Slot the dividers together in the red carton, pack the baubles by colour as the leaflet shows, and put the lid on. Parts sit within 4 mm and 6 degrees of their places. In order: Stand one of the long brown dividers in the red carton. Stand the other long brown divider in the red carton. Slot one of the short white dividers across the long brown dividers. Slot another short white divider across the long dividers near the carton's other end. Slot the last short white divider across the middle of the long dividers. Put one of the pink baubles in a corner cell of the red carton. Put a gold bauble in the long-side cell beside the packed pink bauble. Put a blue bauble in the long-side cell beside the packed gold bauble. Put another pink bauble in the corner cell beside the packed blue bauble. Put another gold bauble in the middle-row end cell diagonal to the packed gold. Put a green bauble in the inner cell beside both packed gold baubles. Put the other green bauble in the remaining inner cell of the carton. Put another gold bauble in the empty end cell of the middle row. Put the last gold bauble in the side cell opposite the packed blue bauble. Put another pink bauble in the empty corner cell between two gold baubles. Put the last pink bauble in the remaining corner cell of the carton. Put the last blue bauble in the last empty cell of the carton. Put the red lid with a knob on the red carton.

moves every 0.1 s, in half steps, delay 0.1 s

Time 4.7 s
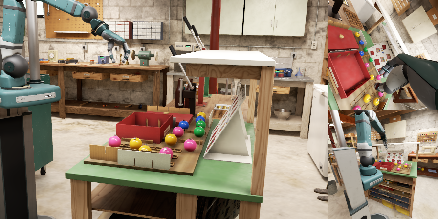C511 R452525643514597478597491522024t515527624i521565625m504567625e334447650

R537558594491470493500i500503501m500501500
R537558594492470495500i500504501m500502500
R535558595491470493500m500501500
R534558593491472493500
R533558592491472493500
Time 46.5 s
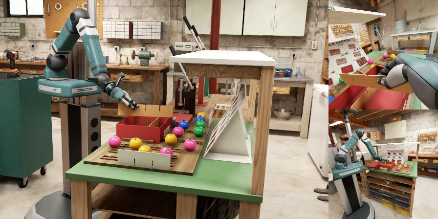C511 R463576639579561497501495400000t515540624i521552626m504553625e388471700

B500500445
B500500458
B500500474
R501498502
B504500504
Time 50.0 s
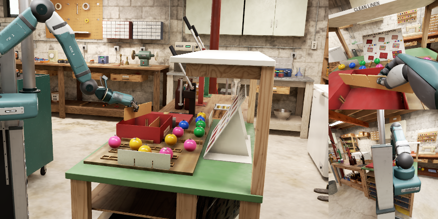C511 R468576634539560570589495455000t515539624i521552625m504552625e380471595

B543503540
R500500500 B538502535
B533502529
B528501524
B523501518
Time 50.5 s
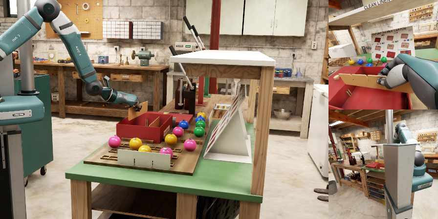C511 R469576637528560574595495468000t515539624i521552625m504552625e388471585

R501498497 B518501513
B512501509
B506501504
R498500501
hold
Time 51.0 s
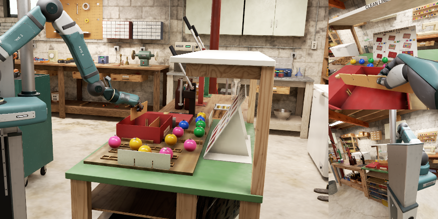C511 R470575635526561575595495471000t515539624i521552625m504552625e390471582

hold
hold
hold
hold
hold
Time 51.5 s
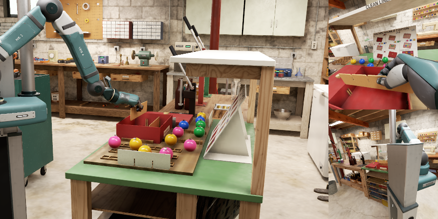C511 R470576636526561575596495471000t515539624i521552625m504552625e390471582

hold
R501506509503500498500
R502514515507500496500
R502518515505500497500
R501516509503500498500
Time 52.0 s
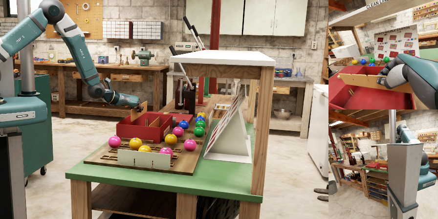C511 R470578639527558577596494471000t515539624i521552625m504552625e392474584

R499508503
R500502500502500499500
R500500500
hold
hold
R500506500
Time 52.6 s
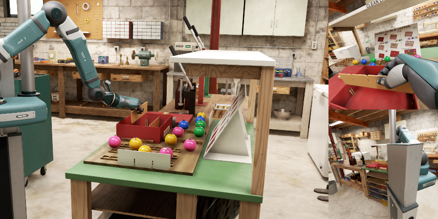C511 R470579639527556578596494471000t515539624i521552625m504552625e393475585

R501514502
R501518502
R500518500
R499518498
R499516498
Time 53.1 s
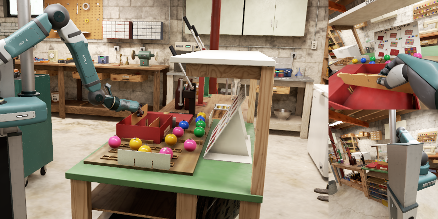C511 R470584639527556578596494471000t515539624i521552625m504552625e396479586

R500510500
hold
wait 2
R500502500
R499502498
hold
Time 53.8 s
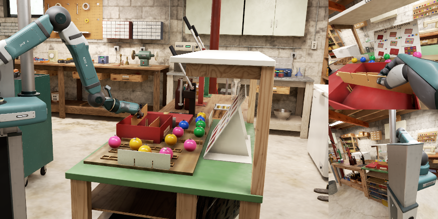C511 R470585639527556578596494471000t515539624i521552625m504552625e396480587

hold
hold
hold
hold
R498512501
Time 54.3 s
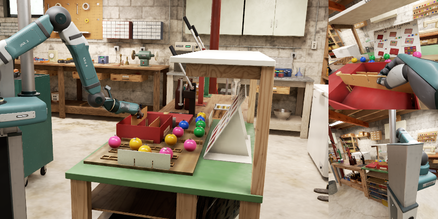C511 R470585639527556578596494471000t515539624i521552625m504552625e396480587

R498526501
R501532502
R501532502
R500532500
R499532498
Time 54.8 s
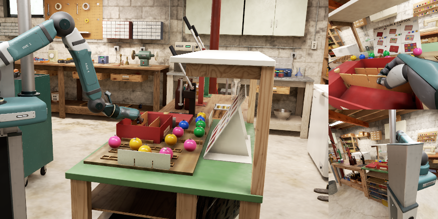C511 R470594639527556578596494471000t515539624i521552625m504552625e400486589

R499528498
R500520500
R500510500
hold
hold
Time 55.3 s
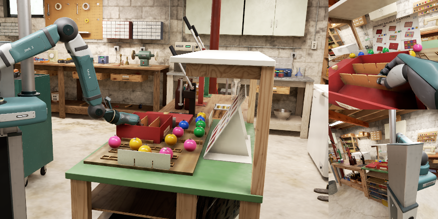C511 R470598639527556578596494471000t515539624i521552625m504552625e402490590

hold
Rt500511497i500492497m500497499
Rt500504499i500497499m500499500
Rt500499500i500501500m500501500
Rt500497500i500503500m500503500
Rt500495500i500505500m500505500
Rt500489500i500514500m500512500
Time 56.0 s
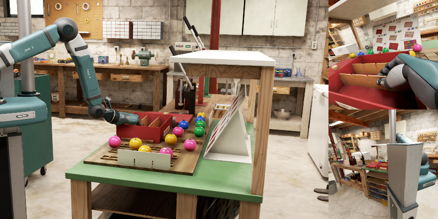C511 R470598639527556578596494471003t515536625i521554626m504554625e402490590

Rt500491500i500511500
Rt500495500
hold
hold
hold
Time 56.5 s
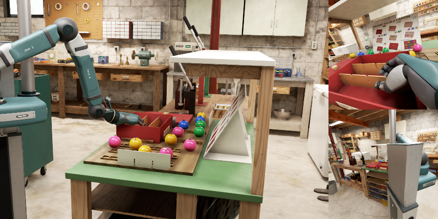C511 R470598639527556578596494471023t515528625i521566625m504565625e402490590

hold
R500498500
R500482500
R498464501
R498448501495498499500
R502440503489496497500
R505446504481492495500
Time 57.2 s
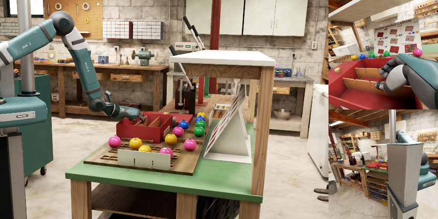C511 R470588640526559576596492473023t515528625i521566625m504566625e397481587

R507460508475488494500
R508472509470484492500
R508480509467482492500
R508486509468482493500
R506488510470482492500
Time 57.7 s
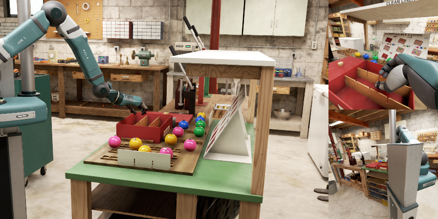C511 R472581641521577561598480492023t515528625i521566625m504566625e392475585

R506492510470480492500
R508494509470480492500
R508496509470480492500
R506496510470480492500
R505498509471478494500
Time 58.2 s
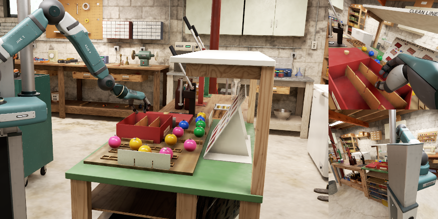C511 R474580643518590540595474517023t515528625i521566625m504566625e391473585

R506498510471478494500
R506498510473478493500
R505498509473478493500
R507498508473476493500
R508498509473476493500
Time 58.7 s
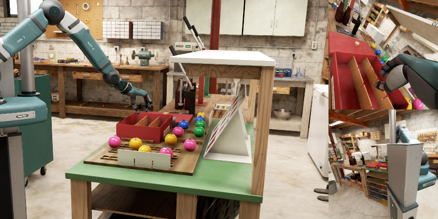C511 R476580645518597518586476544023t515528625i521566625m504566625e391474586

R506500510473476493500
R505498509473476493500
R505498509474476492500
R503500510475474494500
R503500510474474495500
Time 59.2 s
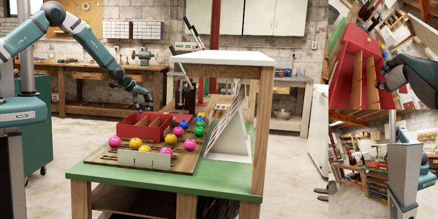C511 R478580646523597498572485568023t515528625i521566625m504566625e391476588

R505500509475474494500
R505500509475474494500
R505500509475474494500
R505500509475472494500
R505500509476472495500
